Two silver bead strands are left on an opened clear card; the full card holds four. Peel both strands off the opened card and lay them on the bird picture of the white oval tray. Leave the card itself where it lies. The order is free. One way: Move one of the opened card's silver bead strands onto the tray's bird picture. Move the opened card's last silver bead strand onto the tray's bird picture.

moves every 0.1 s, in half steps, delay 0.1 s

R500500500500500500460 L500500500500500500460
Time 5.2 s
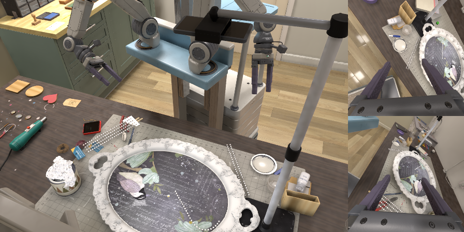C543 R424674492571545446463459417080e415588556 L571672462497586449423465446080e522573523

R502502495502500499460 L499502496500504500500
R504506488504498500460 L495508493499508498500
R511516472509496501475 L491516486497516497500
R518528452514494503500 L486524480494524496500
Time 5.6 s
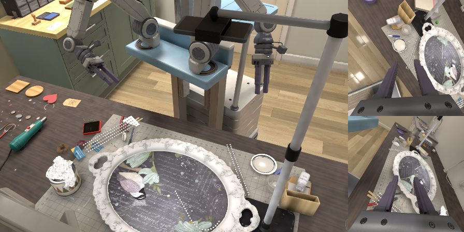C543 R425675491571546447463460416025e415588555 L571673461496586449422465448040e523573522

R531542430520492503500 L484532474494530496500
R543552411526490505500 L481534473493534494500
R555560398528490506500 L480538471493536494500
R566562391528492506500 L479538472493536492500
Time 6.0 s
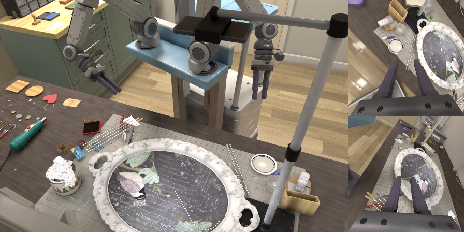C543 R429681481572553456468469411022e416592547 L569678457490584447414466462040e528574519

R576560392526492507500 L479538472491536493500
R584558395524494508500 L479538474491534493500
R590556399523496509500 L477540474491534493500
R598554405521498509500 L478542476490534491500
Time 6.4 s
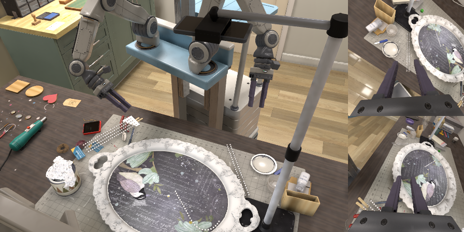C543 R441690464572561467473481406022e420600533 L565684453483583446407468480040e535575514

R603552411516498509500 L476544477490536491500
R609550416514498510500 L477544479490536491500
R616548422512500508500 L475546480492534490500
R620546426512500508500 L476546481491534488500
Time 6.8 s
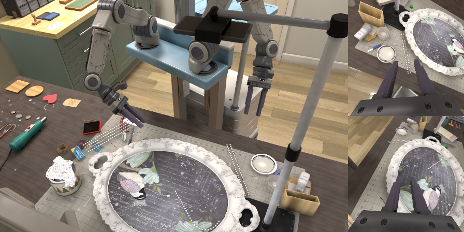C543 R457699450569568475476489404022e429609522 L562691449477581446404472500040e542578508

R624544433511502506500 L474548482491534488500
R629542440509502507500 L475548484491534488500
R632540447508502505500 L475550486489534489500
R637538454507502506500 L474550488489534487500
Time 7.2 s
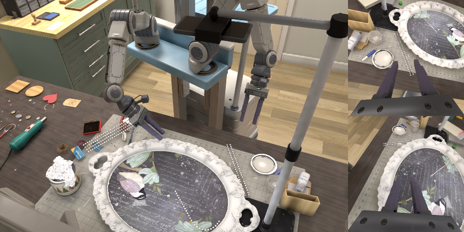C543 R476706439566572479476494403022e441617513 L558698446472580447404479519040e549581502

R638536462506502504500 L473552491491534486500
R640534468 L472554494491534486500
R643532475503504503500 L471556496491534486500
R645532481503504501500 L471560498491534486500
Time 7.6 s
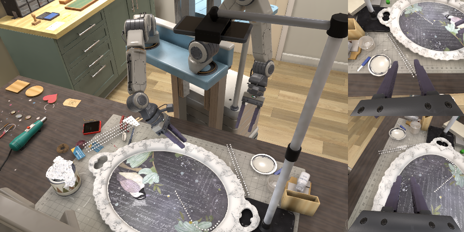C543 R498711433564574481475497403022e453625509 L553706445468579448408487537040e554586495

R645530487503504501500 L471564503489532487500
R646528496502504499500 L469572510487530488500
R646528502 L471578520485524493500
R647530508501504497500 L477584528480516499500
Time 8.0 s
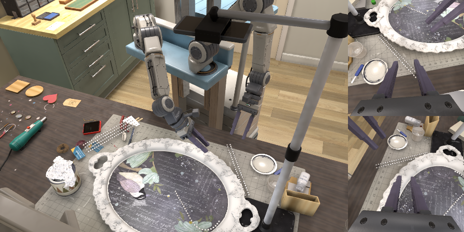C543 R520716431563575481473498404022e466633507 L549717445464578449415496553040e561593488

R631548512502502495500 L483582534478506504500
R605572511500502489500 L491578538476498509500
R570590510499502487500 L494566534476494511500
R539594507497502486500 L497556531479492512500
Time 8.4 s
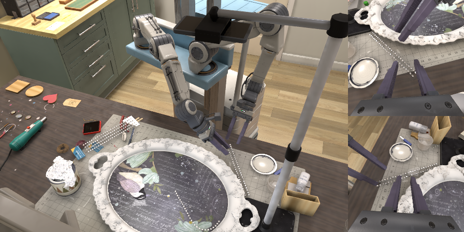C543 R540724433565573481472500404022e477643508 L546729450460571442417500556040e575609483

R519578504496500489500 L497542525483494511500
R507556502496500491500 L498530518486496509500
R502532499 L498518511
hold
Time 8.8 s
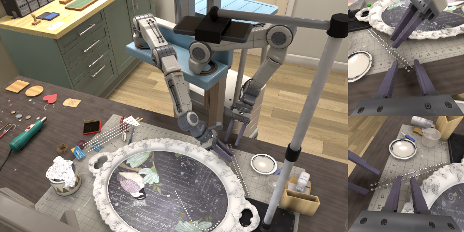C543 R544736434569569480472500404022e479655507 L546736454458563434416500554040e588624487

L499504503
hold
hold
R502506499498500494478 L501504504495496504475
R504512499496500491500 L502506506490494506500
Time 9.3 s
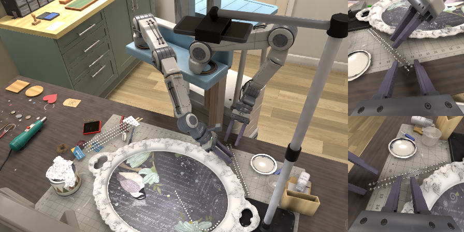C543 R544737433570568479471500404022e479657507 L546737455458562433415500553040e590627488

R504518499496502491500 L503510507486492508500
R502518499497502493500 L502512506488494507500
R502516499 L501514504
R500516500 L501516502
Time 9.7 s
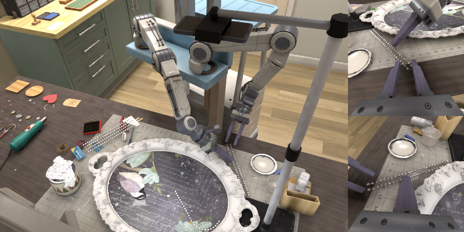C543 R544739433573565478471500404000e478660507 L546738455458556429414500550015e593633492

R500518500 L500514500
R500518500 L500514500
R499520503 L500512500
L500510500
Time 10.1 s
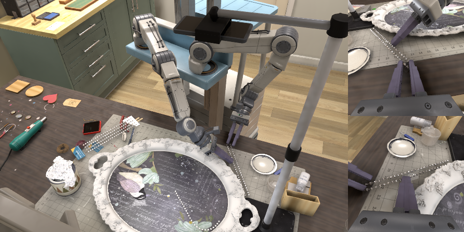C543 R544741433574564477471499404000e478662507 L546740456458555427413500550015e595636493

hold
hold
hold
L502504499
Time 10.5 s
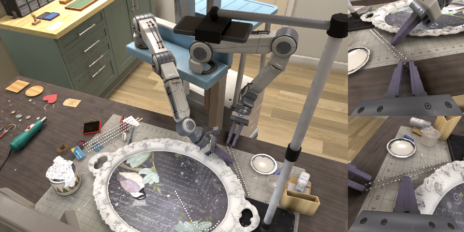C543 R544741433574563476471499404000e478663507 L546740456458553427413500550015e595637493

L506500498
L513498495
L519498493
L512498493
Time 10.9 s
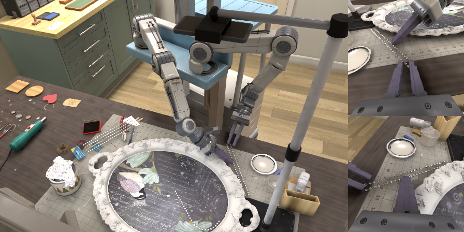C543 R544741432574563476471499404000e478663507 L547740456458554427413500550015e595636493

L503500492
L493506494
L494510496
L497510497
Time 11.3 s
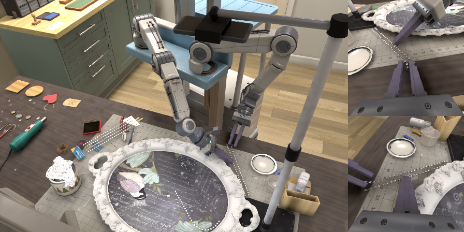C543 R544741432574563477471499404000e478663507 L548740455458555427413500550015e594635492

hold
L500510500502500499485
hold
hold
